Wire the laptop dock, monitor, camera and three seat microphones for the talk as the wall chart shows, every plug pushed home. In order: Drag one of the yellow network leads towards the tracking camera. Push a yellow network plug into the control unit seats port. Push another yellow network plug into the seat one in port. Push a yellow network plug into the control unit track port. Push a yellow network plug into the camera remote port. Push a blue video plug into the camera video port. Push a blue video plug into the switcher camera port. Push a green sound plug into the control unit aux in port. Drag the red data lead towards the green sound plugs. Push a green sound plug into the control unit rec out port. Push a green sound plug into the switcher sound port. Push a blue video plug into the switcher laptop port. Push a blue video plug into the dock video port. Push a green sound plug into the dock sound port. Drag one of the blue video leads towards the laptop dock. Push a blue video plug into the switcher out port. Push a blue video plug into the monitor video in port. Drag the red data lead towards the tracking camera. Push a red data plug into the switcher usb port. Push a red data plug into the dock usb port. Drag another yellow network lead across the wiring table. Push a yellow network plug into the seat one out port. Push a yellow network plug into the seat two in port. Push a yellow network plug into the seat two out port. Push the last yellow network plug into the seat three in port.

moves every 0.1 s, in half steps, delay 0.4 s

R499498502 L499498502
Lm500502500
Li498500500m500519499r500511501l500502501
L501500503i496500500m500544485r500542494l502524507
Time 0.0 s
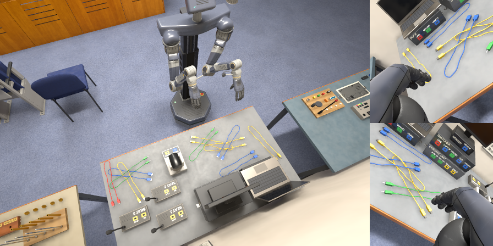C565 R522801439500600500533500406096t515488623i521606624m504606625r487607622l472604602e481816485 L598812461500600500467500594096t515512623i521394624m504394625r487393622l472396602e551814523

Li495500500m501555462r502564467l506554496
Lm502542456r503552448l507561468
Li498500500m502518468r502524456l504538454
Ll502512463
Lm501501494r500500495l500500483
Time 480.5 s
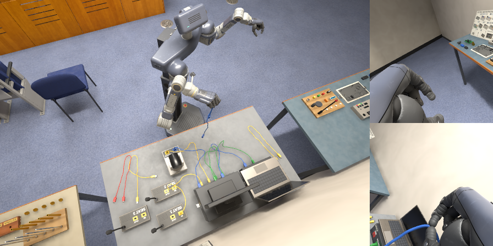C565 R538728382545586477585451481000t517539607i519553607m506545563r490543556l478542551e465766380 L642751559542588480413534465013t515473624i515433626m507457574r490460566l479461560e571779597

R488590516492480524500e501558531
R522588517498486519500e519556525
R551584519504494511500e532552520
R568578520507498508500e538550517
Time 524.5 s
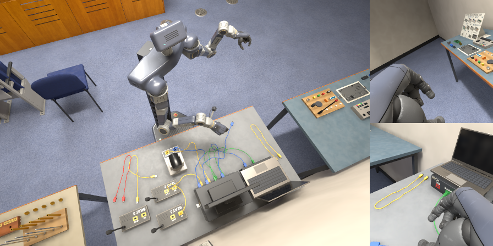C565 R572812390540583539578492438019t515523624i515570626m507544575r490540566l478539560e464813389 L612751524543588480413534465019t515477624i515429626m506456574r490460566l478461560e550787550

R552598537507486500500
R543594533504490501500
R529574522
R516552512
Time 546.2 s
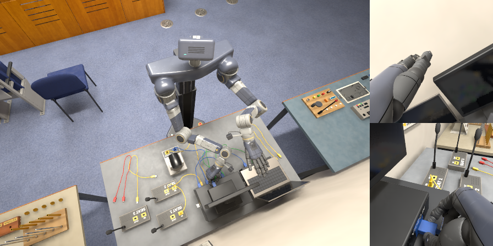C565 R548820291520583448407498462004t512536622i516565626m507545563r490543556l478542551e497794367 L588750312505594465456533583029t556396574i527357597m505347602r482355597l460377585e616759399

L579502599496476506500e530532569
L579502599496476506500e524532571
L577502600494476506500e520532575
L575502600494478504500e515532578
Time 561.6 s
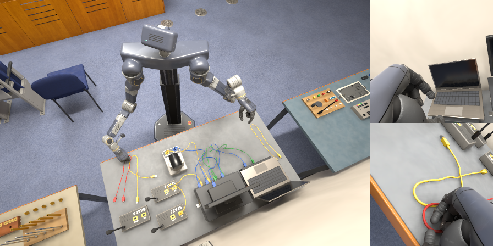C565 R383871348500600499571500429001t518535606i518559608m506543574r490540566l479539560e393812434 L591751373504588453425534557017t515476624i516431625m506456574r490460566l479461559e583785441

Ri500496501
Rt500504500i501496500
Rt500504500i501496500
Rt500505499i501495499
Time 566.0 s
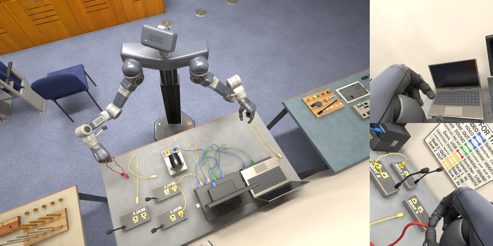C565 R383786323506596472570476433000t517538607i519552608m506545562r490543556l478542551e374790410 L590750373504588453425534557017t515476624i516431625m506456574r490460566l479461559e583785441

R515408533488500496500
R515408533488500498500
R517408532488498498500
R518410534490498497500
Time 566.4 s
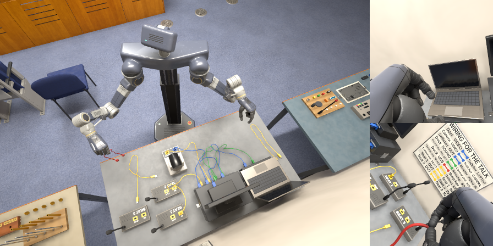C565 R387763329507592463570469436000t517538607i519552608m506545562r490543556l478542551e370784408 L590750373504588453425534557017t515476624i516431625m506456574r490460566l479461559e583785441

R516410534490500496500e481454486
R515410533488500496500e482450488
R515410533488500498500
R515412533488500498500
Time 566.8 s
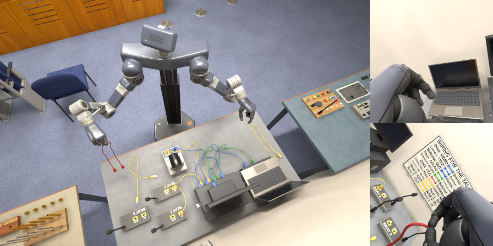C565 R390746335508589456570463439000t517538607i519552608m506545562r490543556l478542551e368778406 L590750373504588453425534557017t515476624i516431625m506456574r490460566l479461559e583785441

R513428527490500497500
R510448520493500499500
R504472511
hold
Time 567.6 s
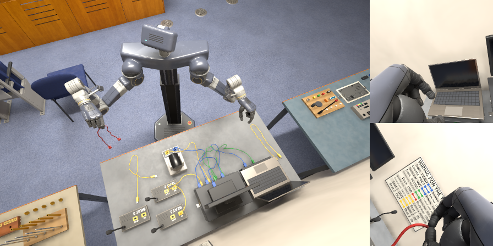C565 R395717344510583445568454444000t517538607i519552608m506545562r490543556l478542551e363760400 L591750373504588453425534557017t515476624i516431625m506456574r490460566l479461559e583785441

hold
hold
hold
hold
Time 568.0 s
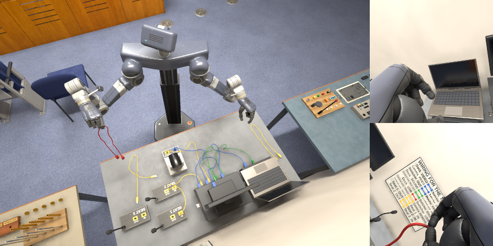C565 R395717344511583445568454444000t517538607i519552608m506545562r490543556l478542551e363760400 L590750373504588453425534557017t515476624i516431625m506456574r490460566l479461559e583785441

hold
hold
hold
hold
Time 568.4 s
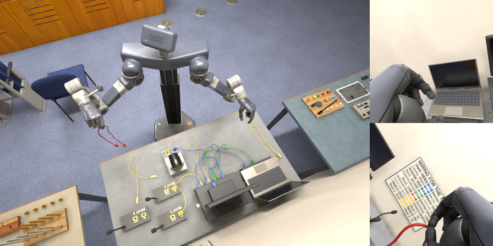C565 R395717344510583445568454444000t517538607i519552608m506545562r490543556l478542551e363760400 L590750373504588453425534557017t515476624i516431625m506456574r490460566l479461559e583785441

hold
hold
hold
hold
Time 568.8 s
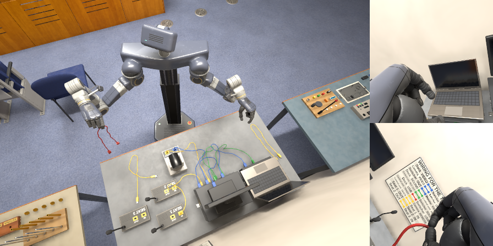C565 R395717344510583445568454444000t517538607i519552608m506545562r490543556l478542551e363760400 L590750373504588453425534557017t515476624i516431625m506456574r490460566l479461559e583785441

hold
hold
hold
hold
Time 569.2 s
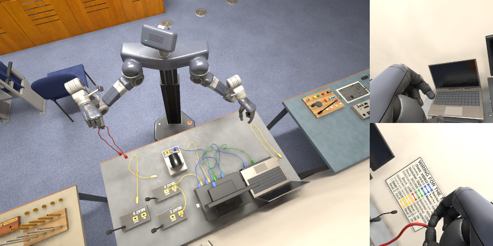C565 R395717344510583445568454444000t517538607i519552608m506545562r490543556l478542551e363760400 L590750373504588453425534557017t515476624i516431625m506456574r490460566l479461559e583785441

hold
hold
hold
hold
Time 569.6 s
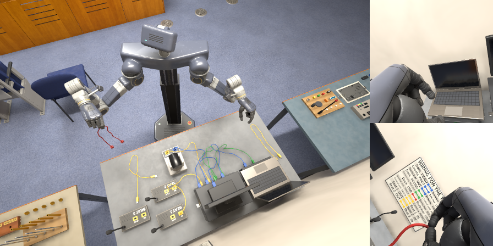C565 R395717344510583445568454444000t517538607i519552608m506545562r490543556l478542551e363760400 L590750373504588453425534557017t515476624i516431625m506456574r490460566l479461559e583785441

hold
hold
hold
hold
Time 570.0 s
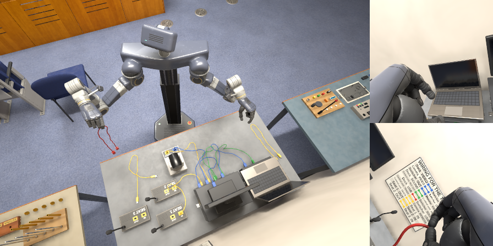C565 R395717344510583445568454444000t517538607i519552608m506545562r490543556l478542551e363760400 L590750373504588453425534557017t515476624i516431625m506456574r490460566l479461559e583785441

hold
hold
hold
hold
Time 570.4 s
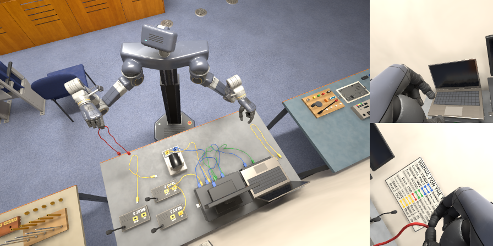C565 R395717344510583445568454444000t517538607i519552608m506545562r490543556l478542551e363760400 L590750373504588453425534557017t515476624i516431625m506456574r490460566l479461559e583785441

hold
hold
hold
hold
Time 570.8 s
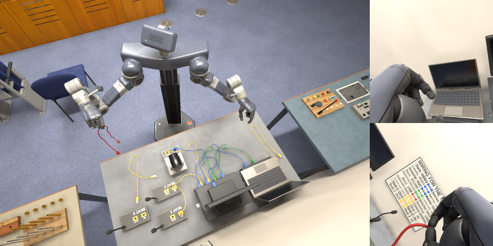C565 R395717344510583445568454444000t517538607i519552608m506545562r490543556l478542551e363760400 L590750373504588453425534557017t515476624i516431625m506456574r490460566l479461559e583785441

hold
B499501501
B497507504
B493516509
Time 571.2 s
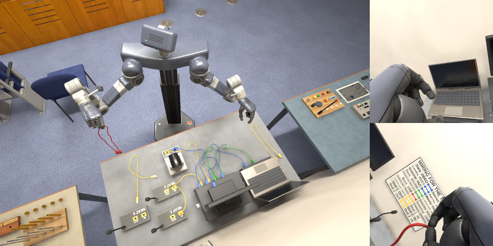C565 R395717344510583445568454444000t517538607i519552608m506545562r490543556l478542551e363760400 L590750373504588453425534557017t515476624i516431625m506456574r490460566l479461559e583785441

B489527515
B485536521
B481543526
B477549530
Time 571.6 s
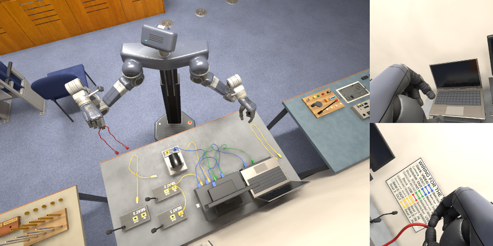C565 R396717344511583445569454444000t517538607i519552608m506545562r490543556l478542551e364760400 L592750374505588453425534557017t515476624i516431625m506456574r490460566l479461559e584785442

B475555533
B474558535
B473560536
B472561537
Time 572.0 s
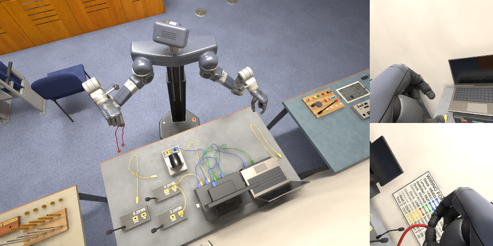C565 R423717348515583446573454449000t517538607i519552608m506545562r490543556l478542551e383759401 L615751391508588454421534551017t515476624i516431625m506456574r490460566l479461559e600786456

B472561536
B474558535
B476554533
B478549530
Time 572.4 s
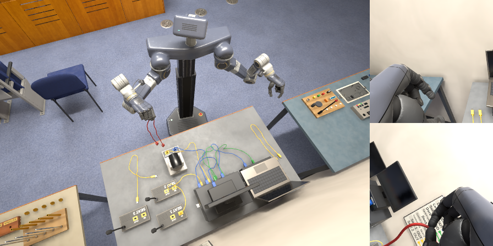C565 R461717357520583448577454457000t517538607i519552608m506545562r490543556l478542551e415760405 L648750420513588455416534543017t515476624i516431625m506456574r490460566l479461559e625785483

B481542525
B485534520
B489526515
B493517510
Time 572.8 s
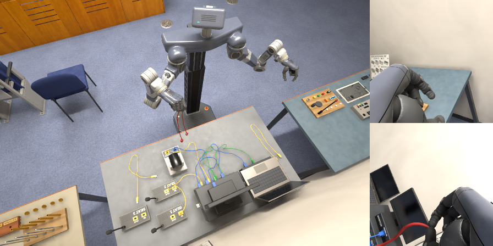C565 R498716370525583450582454465000t517538607i519552608m506545562r490543556l478542551e447760413 L677751453517588456412534534017t515476624i516431625m506456574r490460566l479461559e648785512

B497507505
hold
hold
hold
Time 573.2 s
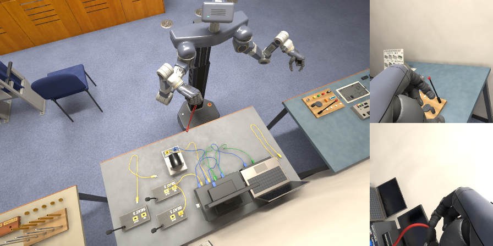C565 R517717378528583451584454470000t517538607i519552608m506545562r490543556l478542551e466760419 L691751471520588457410534529017t515476624i516431625m506456574r490460566l479461559e660785531

hold
hold
hold
hold
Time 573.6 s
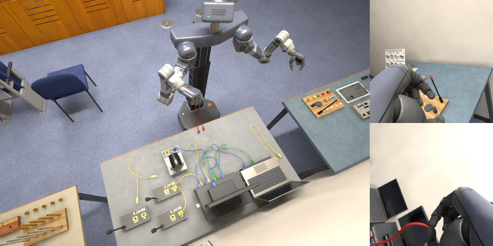C565 R517717377529583452583454470000t517538607i519552608m506545562r490543556l478542551e468760420 L691750471520588458410534529017t515476624i516431625m506456574r490460566l479461559e661785533

hold
hold
hold
hold
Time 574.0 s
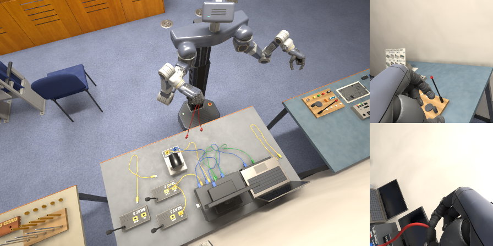C565 R518717379529583452584454470000t517538607i519552608m506545562r490543556l478542551e468760420 L692751472520588457410534528017t515476624i516431625m506456574r490460566l479461559e661785534

hold
hold
hold
hold
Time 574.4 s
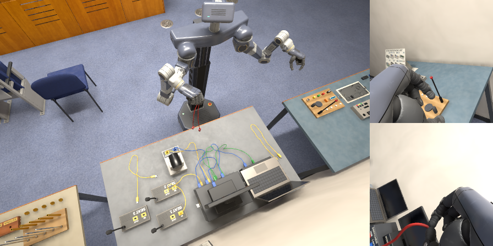C565 R517717378529583452584454470000t517538607i519552608m506545562r490543556l478542551e468760420 L691750472520588458410534528017t515476624i516431625m506456574r490460566l479461559e661785534

hold
hold
hold
hold
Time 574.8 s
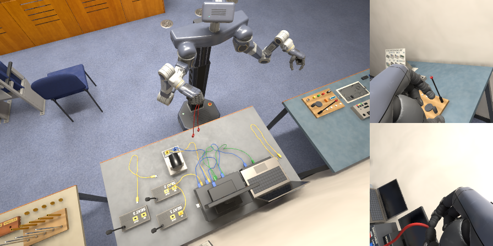C565 R517717378529583452584454470000t517538607i519552608m506545562r490543556l478542551e468760420 L691750472520588457410534528017t515476624i516431625m506456574r490460566l479461559e661785534

hold
hold
hold
hold
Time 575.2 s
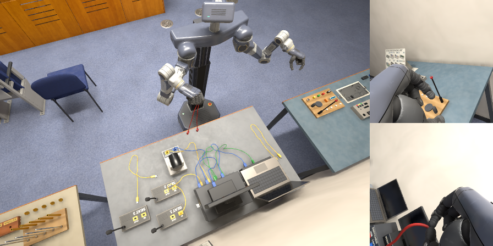C565 R517717378529583452584454470000t517538607i519552608m506545562r490543556l478542551e468760420 L691750472520588458410534528017t515476624i516431625m506456574r490460566l479461559e661785534

hold
hold
hold
hold
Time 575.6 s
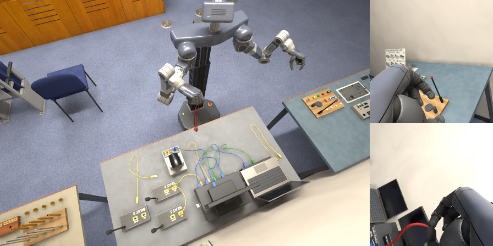C565 R517717378529583452584454470000t517538607i519552608m506545562r490543556l478542551e468760420 L691750472520588458410534528017t515476624i516431625m506456574r490460566l479461559e661785534

hold
hold
hold
hold
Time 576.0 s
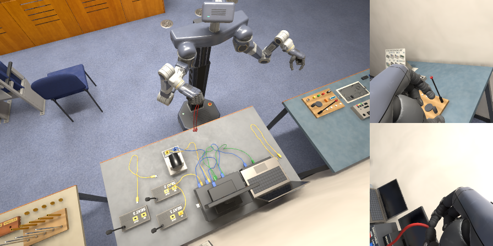C565 R517717378529583452584454470000t517538607i519552608m506545562r490543556l478542551e468760420 L691750472520588458410534528017t515476624i516431625m506456574r490460566l479461559e661785534

hold
hold
hold
hold
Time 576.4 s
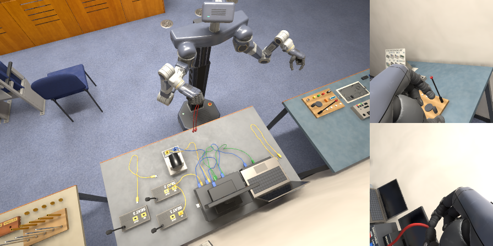C565 R517717378529583452584454470000t517538607i519552608m506545562r490543556l478542551e468760420 L691750472520588458410534528017t515476624i516431625m506456574r490460566l479461559e661785534

hold
hold
hold
hold
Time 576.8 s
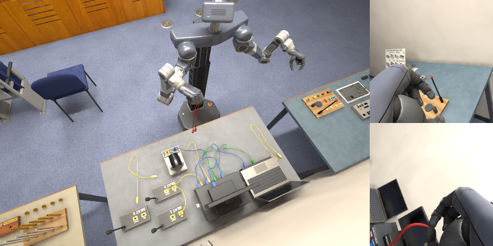C565 R517717378529583452584454470000t517538607i519552608m506545562r490543556l478542551e468760420 L691750472520588458410534528017t515476624i516431625m506456574r490460566l479461559e661785534

hold
hold
hold
R526510507502498502500
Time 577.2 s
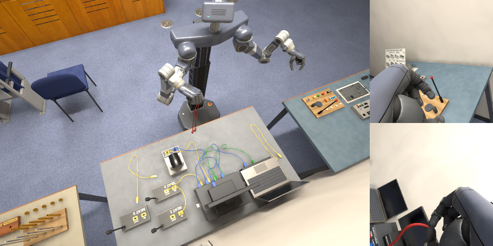C565 R517717378529583452584454470000t517538607i519552608m506545562r490543556l478542551e468760420 L691750472520588458410534528017t515476624i516431625m506456574r490460566l479461559e661785534

R558522510504496502500
R589534513506494504500
R607542514508492506500
R617546518510492506500
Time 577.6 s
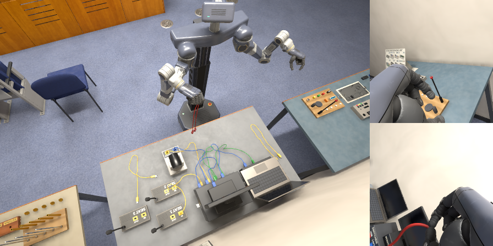C565 R518717378529583452584454470000t517538607i519552608m506545562r490543556l478542551e468760420 L691750472520588458410534528017t515476624i516431625m506456574r490460566l479461559e661785534

R617546518510492504500
R615546518508490504500
R615546518508490504500e556510490
R615546518508492504500
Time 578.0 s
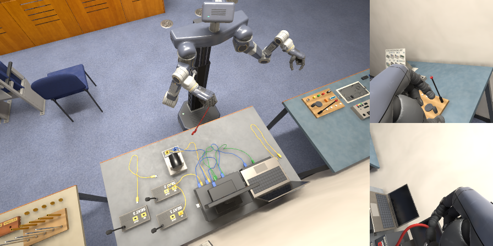C565 R538725381528586458587458472000t517538607i519552608m506545562r490543556l478542551e476763417 L691750472520588458410534528017t515476624i516431625m506456574r490460566l479461559e661785534

R615546516508492504500
R615546516510492504500
R615546516510492504500
R615546516508490504500
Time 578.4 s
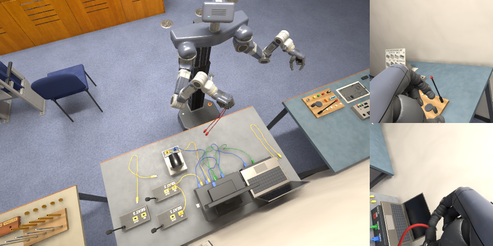C565 R564736384527590466590464475000t517538607i519552608m506545562r490543556l478542551e489766414 L691750472520588458410534528017t515476624i516431625m506456574r490460566l479461559e661785534

R611544516508490504500e566498504
R599542515508492504500e558494504
R586540511506494502500
R568542506504496502500
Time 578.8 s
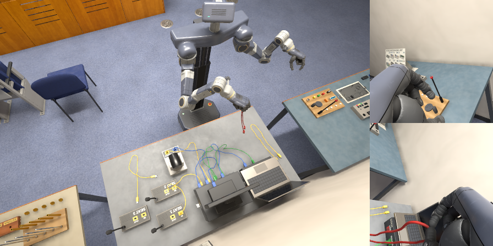C565 R590747388526593475593469478000t517538607i519552608m506545562r490543556l478542551e503767413 L692751472520588458410534528017t515476624i516431625m506456574r490460566l479461559e661785534

R552546502
R540554499
R530560497
R516566497502500500500
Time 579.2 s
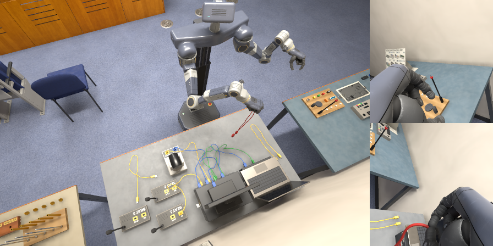C565 R611756391524595482595473482000t517538607i519552608m506545562r490543556l478542551e517766414 L692751472520588457410534528017t515476624i516431625m506456574r490460566l479461559e661785534

R500568502
R476568505502500502500
R456568508502500504500e459544515
R440570512502500506500
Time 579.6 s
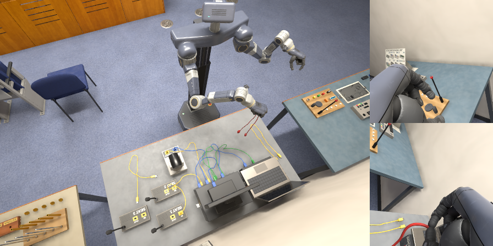C565 R620769390523596483595474482000t517538607i519552608m506545562r490543556l478542551e522770417 L692751472520588457410534528017t515476624i516431625m506456574r490460566l479461559e661785534

R432570514504500506500
R430572514504500506500
R432572514504500508500
R432572514504500508500
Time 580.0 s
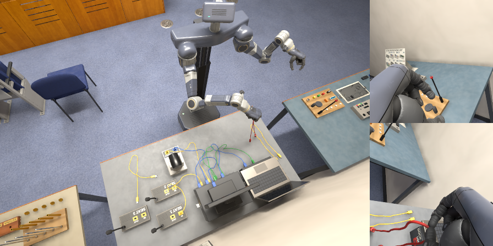C565 R615784391521597485595476482000t517538607i519552608m506545562r490543556l478542551e517780421 L692751472520588457410534528017t515476624i516431625m506456574r490460566l479461559e661785534

R432572514504500506500
R430572514504500506500
R430572512504500508500e458536547
R432572512504500508500
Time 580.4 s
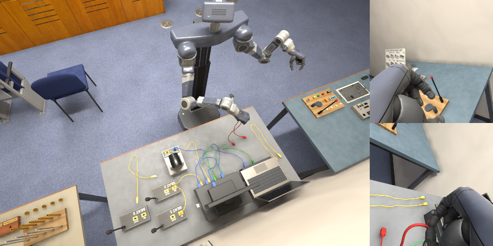C565 R600800394516598487596481481000t517538607i519552608m506545562r490543556l478542551e505792428 L691751472520588457410534528017t515476624i516431625m506456574r490460566l479461559e661785534

R432570514504500508500
R432570514504498508500
R430572514504498506500
R430572514506500506500
